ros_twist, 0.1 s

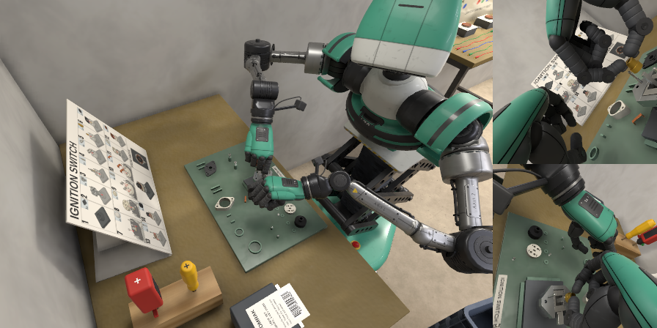R 529 -25 104, 6 -3 -100, 52 86 0, 0, tips 17 35 107, 19 55 108, 7 45 63, -10 42 56, -22 42 51. L 605 67 88, 60 -14 -79, -63 53 -57, 2, tips 18 -34 106, 18 -60 108, 6 -44 75, -10 -40 66, -22 -39 59. Base. Camera 851 440 745, -34 -58 -74, -87 50 0

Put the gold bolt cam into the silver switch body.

right_twist: {linear: {x: 0.003, y: -0.003, z: 0.000}, angular: {x: 0.00, y: 0.00, z: 0.00}}
right_gripper: {position: 0.000}
right_thumb: {thumb_x: 0.000, thumb_y: 0.000, thumb_z: 0.000}
right_index: {index_x: 0.000, index_y: 0.000, index_z: 0.000}
right_middle: {middle_x: 0.000, middle_y: 0.000, middle_z: 0.000}
right_ring: {ring_x: 0.000, ring_y: 0.000, ring_z: 0.000}
right_little: {little_x: 0.000, little_y: 0.000, little_z: 0.000}
left_twist: {linear: {x: 0.000, y: 0.000, z: 0.000}, angular: {x: 0.00, y: 0.00, z: 0.00}}
left_gripper: {position: 0.002}
left_thumb: {thumb_x: 0.000, thumb_y: 0.000, thumb_z: 0.000}
left_index: {index_x: 0.000, index_y: 0.000, index_z: 0.000}
left_middle: {middle_x: 0.000, middle_y: 0.000, middle_z: 0.000}
left_ring: {ring_x: 0.000, ring_y: 0.000, ring_z: 0.000}
left_little: {little_x: 0.000, little_y: 0.000, little_z: 0.000}
cmd_vel: {linear: {x: 0.000, y: 0.000}, angular: {z: 0.00}}
